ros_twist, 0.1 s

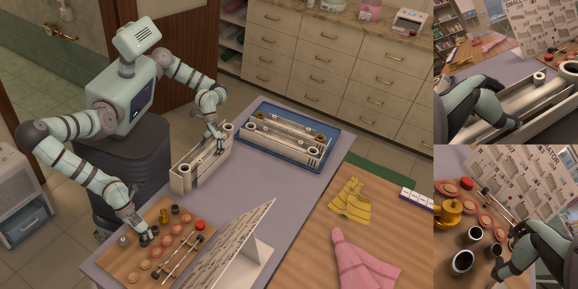R 392 -498 894, 0 0 -100, 94 -34 0, 28, tips 13 11 91, 13 68 91, 5 36 62. L 462 -71 948, -19 -40 -90, -97 24 9, 57, tips 12 -4 104, 16 -72 105, 3 -74 105. Base. Camera 821 -1034 1968, -23 68 -69, 93 36 4

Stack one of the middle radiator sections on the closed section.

right_twist: {linear: {x: 0.002, y: 0.000, z: -0.079}, angular: {x: 0.00, y: 0.00, z: 0.00}}
right_gripper: {position: 0.028}
right_thumb: {thumb_x: 0.000, thumb_y: 0.000, thumb_z: 0.000}
right_index: {index_x: 0.000, index_y: 0.000, index_z: 0.000}
right_middle: {middle_x: 0.000, middle_y: 0.000, middle_z: 0.000}
left_twist: {linear: {x: 0.002, y: -0.002, z: -0.006}, angular: {x: 0.00, y: 0.00, z: 0.00}}
left_gripper: {position: 0.042}
left_thumb: {thumb_x: -0.018, thumb_y: 0.187, thumb_z: 0.064}
left_index: {index_x: -0.001, index_y: -0.127, index_z: 0.034}
left_middle: {middle_x: -0.005, middle_y: -0.073, middle_z: 0.016}
cmd_vel: {linear: {x: 0.000, y: 0.000}, angular: {z: 0.00}}
